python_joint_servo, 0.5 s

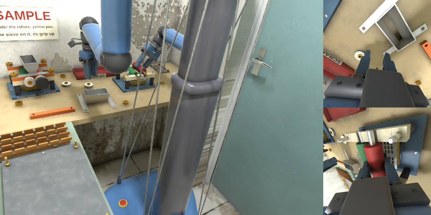R joints -2 -3 97 36 -92 4, 413 -71 97, -1 59 -81, 0 -81 -59, 37. L joints -2 -10 112 0 -102 -144, 370 208 103, 0 0 -100, -57 82 0, 34. Torso joints 797. Base. Camera -634 500 572, 70 -50 -51, -52 -85 12
right.servo_j([-0.040, -0.060, 1.687, 0.628, -1.599, 0.067])
right.gripper.move(0.037)
left.servo_j([-0.027, -0.179, 1.956, 0.000, -1.777, -2.507])
left.gripper.move(0.034)
torso.move(0.797)
base.move(0.000, 0.000, 0.000)

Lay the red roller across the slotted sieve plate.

right.servo_j([-0.040, -0.057, 1.644, 0.629, -1.567, 0.044])
right.gripper.move(0.000)
